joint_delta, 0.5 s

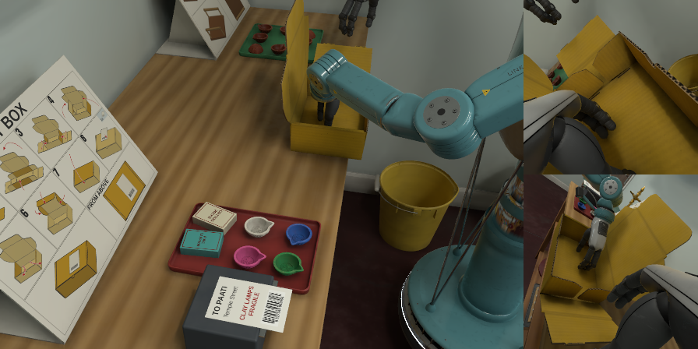R joints 66 65 -64 110 89 -53 -18, 474 -235 159, 2 4 -100, 55 83 5, 70, tips 15 6 124, 21 90 126, 4 92 125. L joints 57 17 -62 70 74 -60 -43, 516 22 17, 0 0 -100, -18 98 0, 56, tips 15 -12 124, 21 -85 125, 4 -83 125. Torso joints 315. Base. Camera 443 1048 700, 17 -75 -64, -98 -22 0

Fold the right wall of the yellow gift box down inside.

R431503555303747434069502t500498500i500500500m500499500 L497498495491495501496502t500502500i500501500m500499500 B500500500
